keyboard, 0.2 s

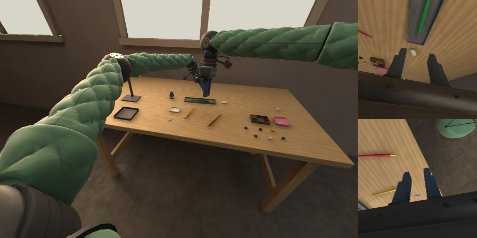R 129 300 588, -1 97 -23, -46 -21 -86, 24. L 179 425 928, 53 85 -9, 17 0 99, 40. Camera 543, 0 61 79, 100 0 0

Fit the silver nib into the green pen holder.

L> a1 r1 w1
